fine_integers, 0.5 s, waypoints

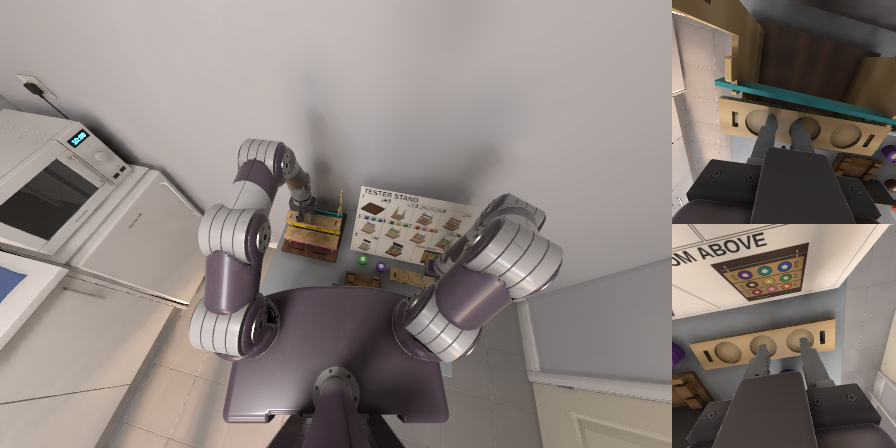R 270 -375 44, 1 -1 -100, -23 -97 0, 44. L 496 122 137, -1 0 -100, -19 -98 0, 25. Base. Head 0 60. Camera 11 -2 926, 50 0 -87, 0 -100 0
26996,-37501,4424,31161,-3553,108,4419,49561,12238,13709,-31238,3018,105,2496,0,0,0,8,10465

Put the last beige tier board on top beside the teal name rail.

26958,-37493,4433,31166,-3555,107,4419,49656,12184,13538,-31244,3027,53,1519,-3,7,-2,3,10464
